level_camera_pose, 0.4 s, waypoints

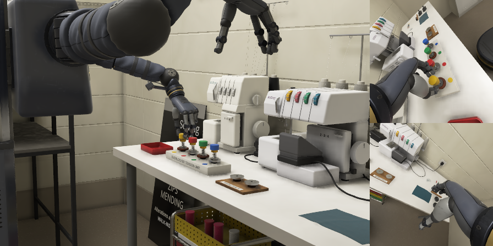R 123 -5 1038, 0 100 0, 91 0 42, 96, tips 15 -12 123, 21 106 124, 4 106 125, -13 107 122, -28 104 102. L -6 298 1730, 0 100 0, -61 0 79, 33, tips 15 -23 124, 24 -71 125, 6 -71 125, -10 -40 66, -21 -39 60. Base. Camera 1134, 0 15 99, 100 -1 0
R531499509500600500591500542096t500500500i500500500m500500500r500500500l500500500 L498575682500600500439500579033t500500500i500500500m500500500r500500500l500500500 B500500500

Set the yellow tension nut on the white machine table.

L499575682500600500518500598033r500499500
